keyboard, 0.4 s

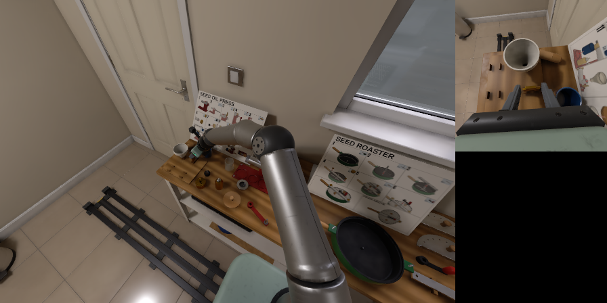R -178 692 587, -50 82 28, 50 0 87, 43. Base. Head 29 49. Camera 1587, 0 76 66, 100 0 0

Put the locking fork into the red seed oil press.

> a1 f2 x40
